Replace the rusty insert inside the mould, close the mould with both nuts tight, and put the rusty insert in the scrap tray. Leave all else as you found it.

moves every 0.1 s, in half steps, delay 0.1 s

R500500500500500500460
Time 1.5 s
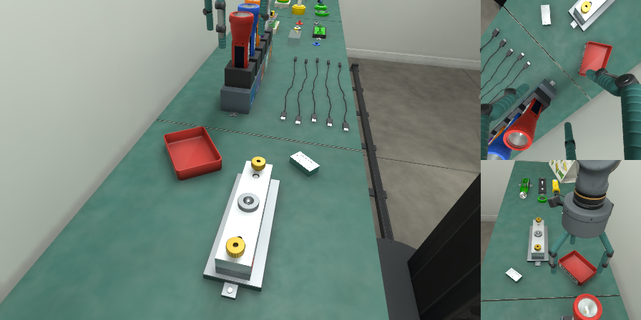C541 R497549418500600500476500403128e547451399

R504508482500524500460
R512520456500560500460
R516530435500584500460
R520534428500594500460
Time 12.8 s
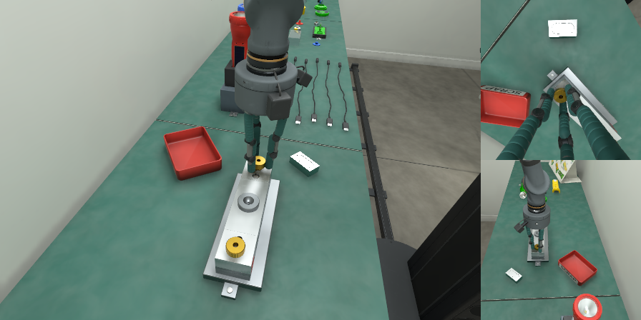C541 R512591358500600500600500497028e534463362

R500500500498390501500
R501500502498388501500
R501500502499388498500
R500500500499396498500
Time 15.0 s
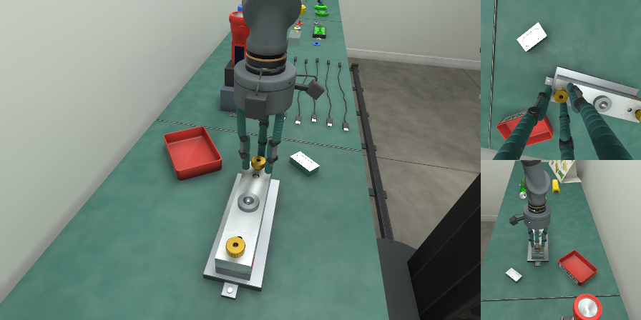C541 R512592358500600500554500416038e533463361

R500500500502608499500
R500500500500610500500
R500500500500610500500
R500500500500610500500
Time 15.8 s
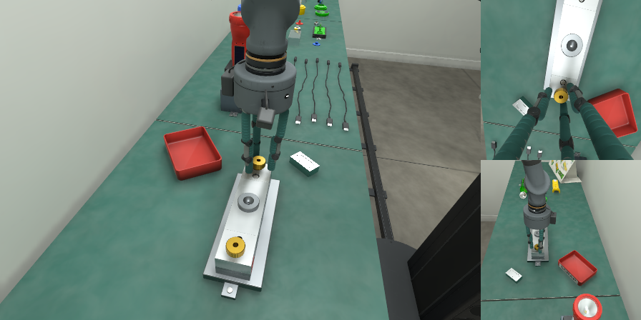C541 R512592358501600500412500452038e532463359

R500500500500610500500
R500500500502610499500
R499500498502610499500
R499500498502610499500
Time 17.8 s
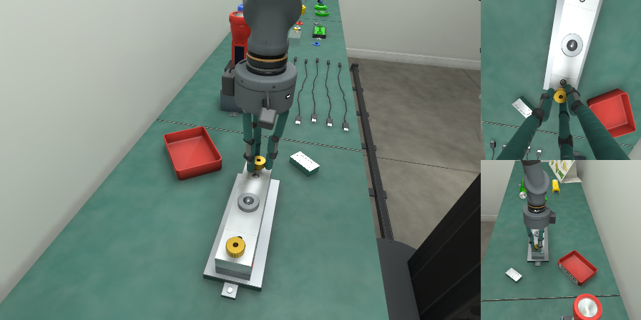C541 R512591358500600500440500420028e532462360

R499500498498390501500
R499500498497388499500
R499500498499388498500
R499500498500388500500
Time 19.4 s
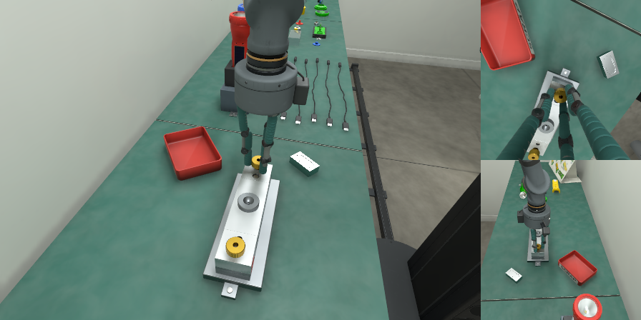C541 R512591358500600500556500583032e535464363

R501500502500602500500
R501500502500610500500
R500500500500610500500
R500500500502610499500
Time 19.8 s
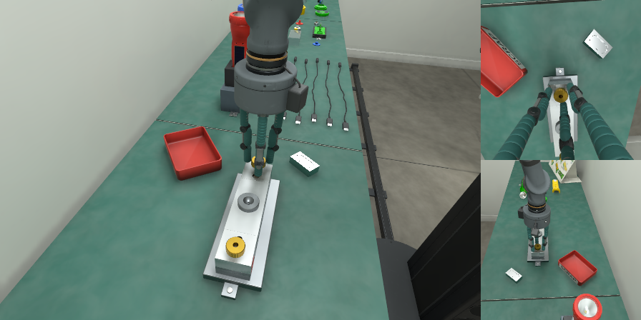C541 R512591358500600500597500524038e534463363

R500500500502610499500
R500500500500610500500
R501500502500610500500
R500500500502610499500
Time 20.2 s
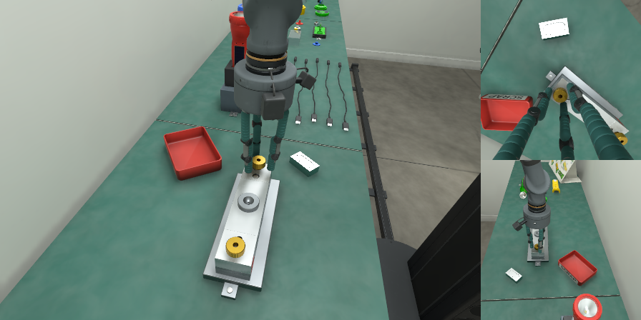C541 R512591358500600500584500445038e533463362

R500500500502608499500
R499500498500610500500
R500500500501610502500
R501500502503610501500
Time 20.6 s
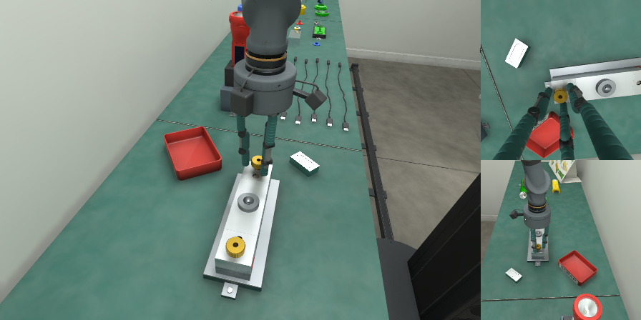C541 R512591358500600500517499401038e533462361

R500500500502610499500
R499500498500610500500
R500500500500610500500
R500500500500610500500
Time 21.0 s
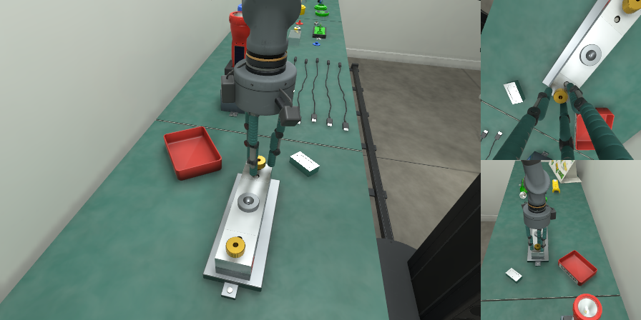C541 R512591358500600500439500421038e532462360

R500500500502610499500
R500500500502610499500
R500500500503608501500
R500500500503608501500
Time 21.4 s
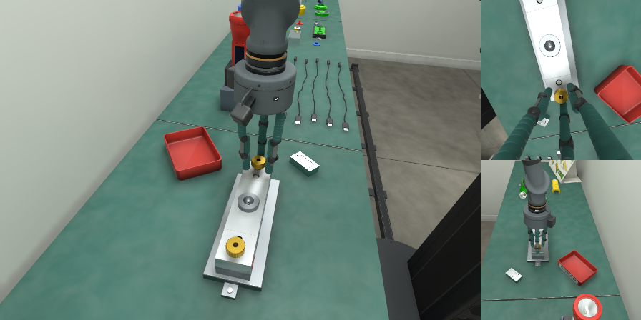C541 R512591358500600500400500491038e533462359

R500500500500610500500
R500500500500604500482
R500500500502570499500
R500500500502534499500
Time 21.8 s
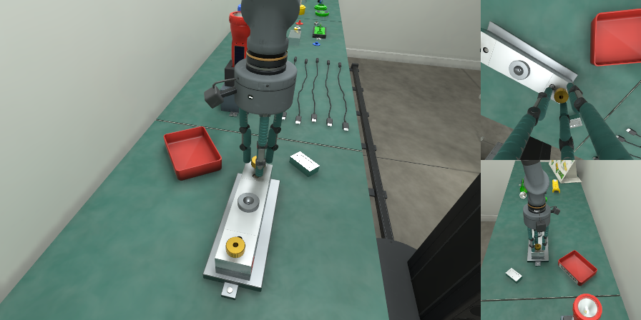C541 R512591358500600500422500563036e533463358

R500500500500512500500
hold
hold
hold
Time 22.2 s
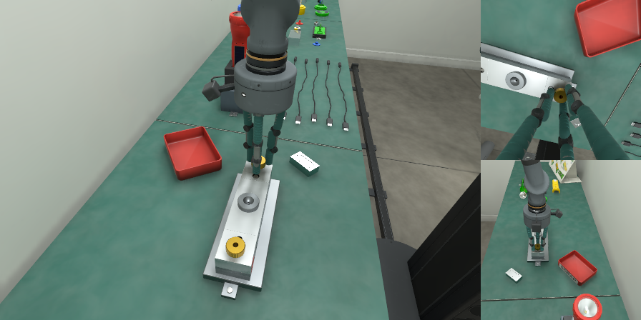C541 R512591358500600500428500570028e533463358

hold
R499500498500454500500
R499500498500406500500
R499500498498388501500
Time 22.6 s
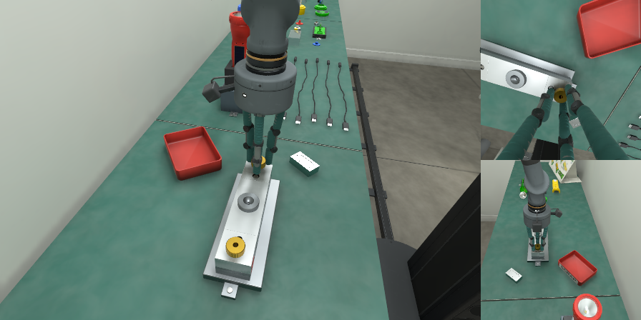C541 R512591358500600500414500552028e533463358

R499500498498388501500
R499500498498390501500
R499500498498390501500
R499500498498388501500
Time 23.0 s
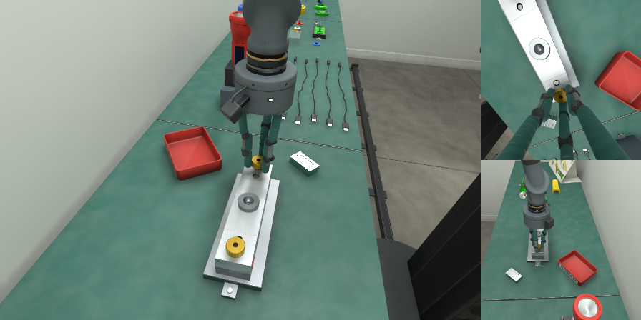C541 R512591358500600500404500471028e533462359

R499500498497388499500
R499500498497390499500
R499500498497390499500
R499500498500388500500
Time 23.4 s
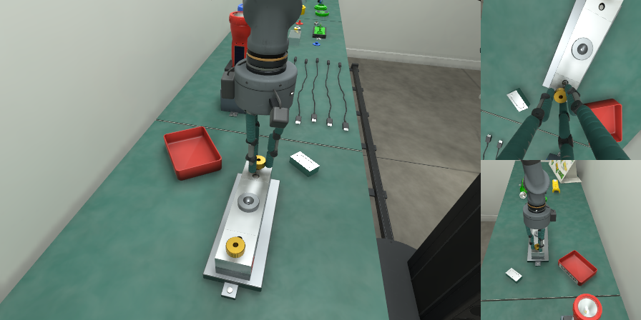C541 R512591358500600500457500410028e533462360

R500500500500388500500
R500500500497390499500
R500500500497390499500
R500500500499388498500
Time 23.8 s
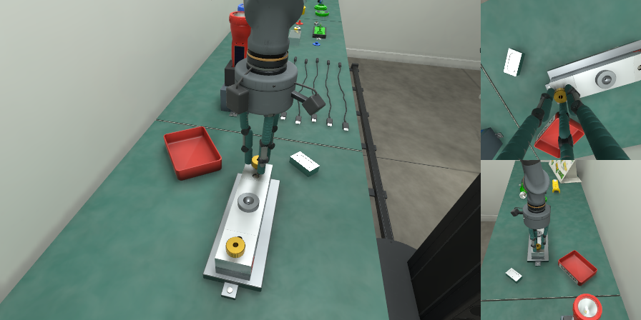C541 R512591358500600500538500408028e533462362

R500500500500388500500
R500500500500390500500
R500500500500388500500
R500500500498388501500
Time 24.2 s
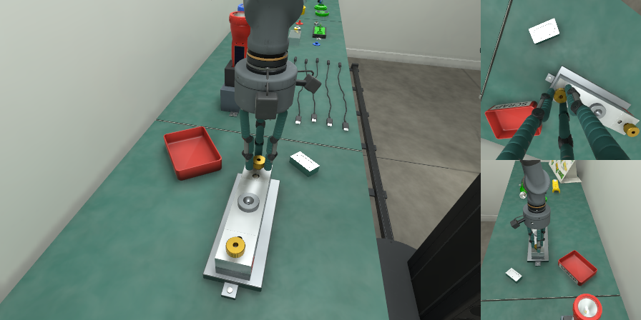C541 R512591358500600500594500466028e534463362

R500500500499388498500
R500500500500390500500
R500500500498388501500
R500500500500388500500
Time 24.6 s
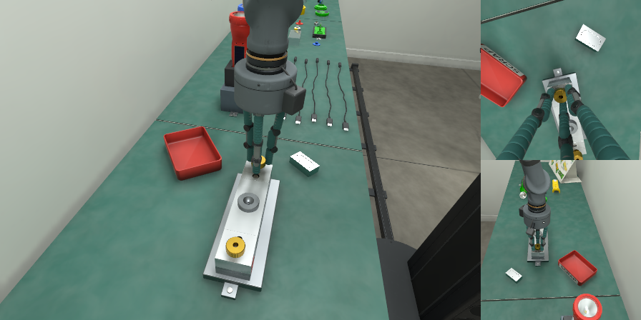C541 R512591358500600500589500546028e535463363

R500500500500404500510
R500500500500482500500
R500500500500562500500
R500500500500602500500
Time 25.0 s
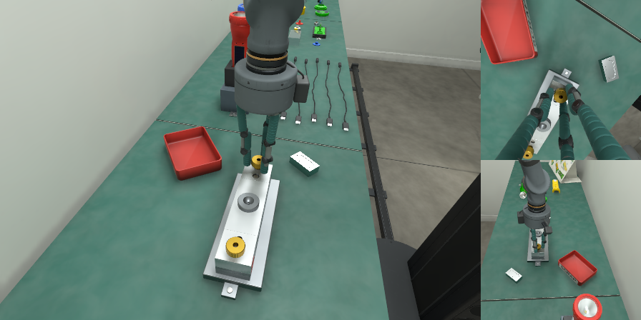C541 R512591358500600500565500576037e535463364

R500500500500612500500
R500500500500610500500
R500500500500610500500
R500500500502610499500
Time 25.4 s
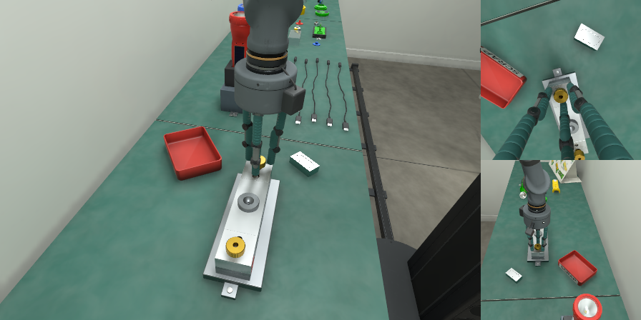C541 R512591358500600500600500504038e534463363

R500500500502610499500
R500500500500610500500
R500500500500610500500
R500500500502610499500
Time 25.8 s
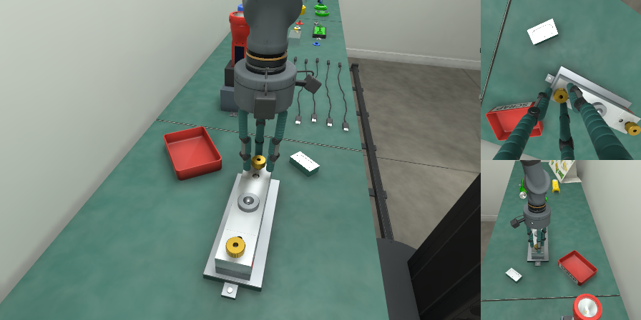C541 R512591358500600500571499429038e533463362

R500500500502610499500
R500500500501608502500
R500500500501608502500
R500498500500610500500
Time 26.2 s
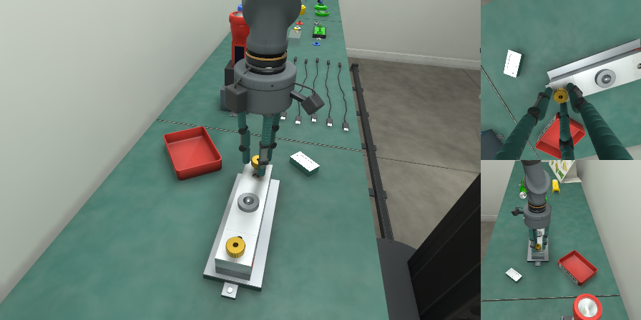C541 R512591358500600500497500400038e533462361

R500498500502610499500
R500500500502610499500
R499502498500610500500
R500500500500610500500
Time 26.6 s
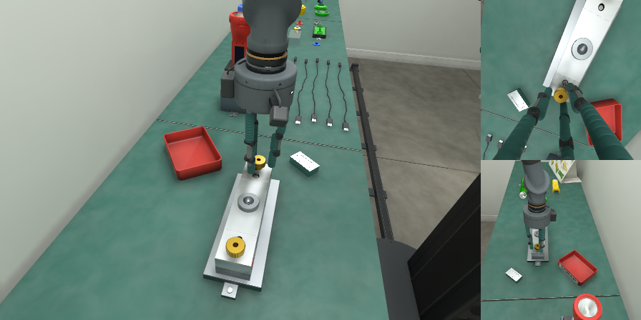C541 R512591358500600500424500435038e532462360

R500500500502610499500
R500500500502610499500
R500500500503610501500
R500500500503608501500
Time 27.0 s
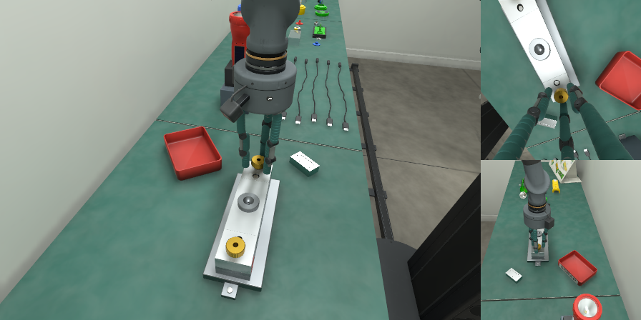C541 R512591358501600500401501512038e533462359

R500500500500610500500
R500500500500610500500e509504490
R500500500502602499482
R501500497502570499500
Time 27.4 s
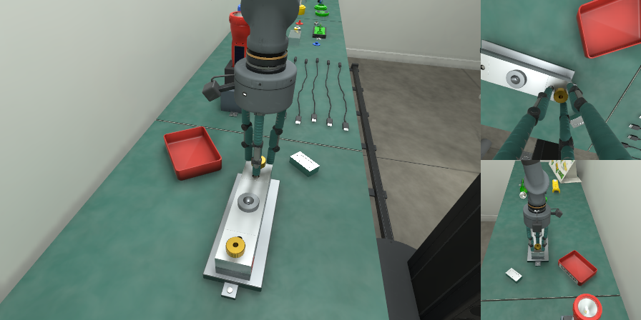C541 R512591359500600499441501580038e534463357

hold
R501500502500466500500
R499500498500414500500
R500500500500392500500
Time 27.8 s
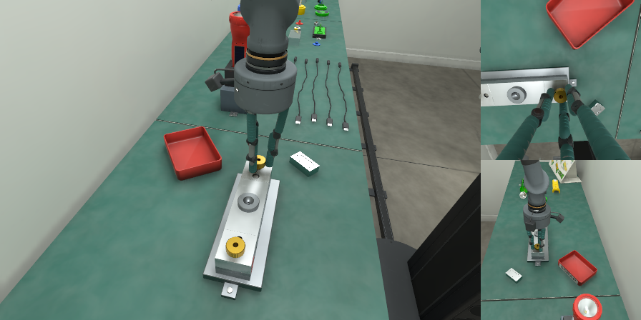C541 R512591358500600500442500582028e534463357

R500498500498388501500
R500498500498388501500
R500498500498388501500
R500498500498390501500
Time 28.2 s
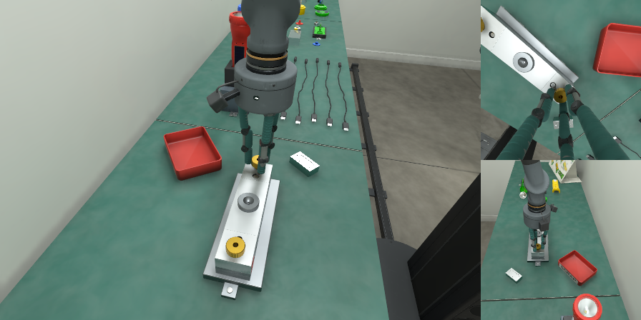C541 R512591358500600500401500512028e533462358

R500498500498390501500
R500498500497388499500
R500498500497390499500
R500498500498390501500
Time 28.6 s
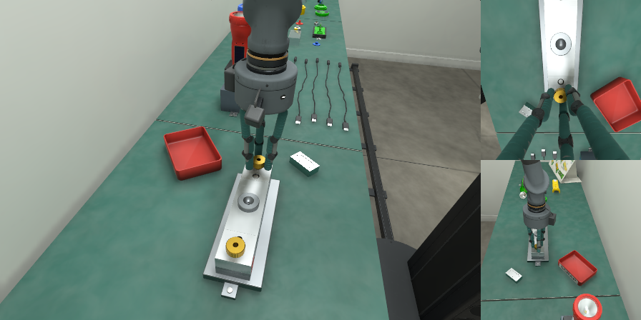C541 R512591358500600500424500435028e533462359

R500498500500388500500
R500498500499388498500
R500496500497390499500
R500496500500388500500
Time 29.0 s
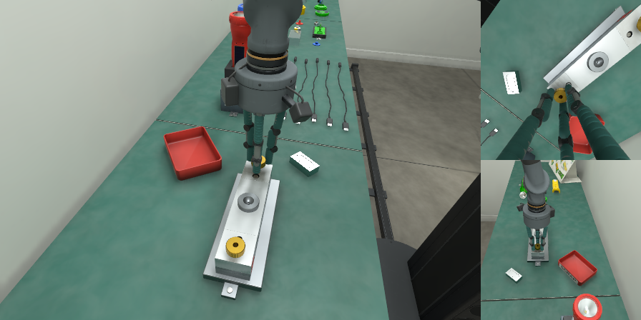C541 R512591358500600500497500400028e533462361

R500496500500388500500
R500496500500390500500
R500496500500388500500
R500496500499388498500
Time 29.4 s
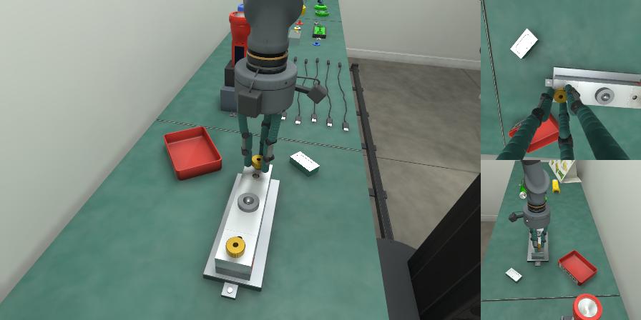C541 R512591358500600500572500431028e533462361

R500496500500388500500
R500496500498388501500
R500496500499388498500
R500496500500390500500
